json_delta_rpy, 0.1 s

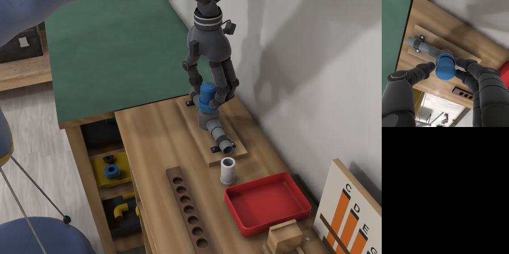R 605 -315 897, 0 0 -100, 14 -99 0, 45, tips 0 -35 176, 15 33 178, -15 32 178. Camera 152 -950 1466, 40 64 -66, 83 -56 -3

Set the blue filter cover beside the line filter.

{"arm": {"position": {"x": 0.7, "y": -0.6, "z": -0.2}, "rotation": {"roll": 0.0, "pitch": 0.0, "yaw": -10.8}}}
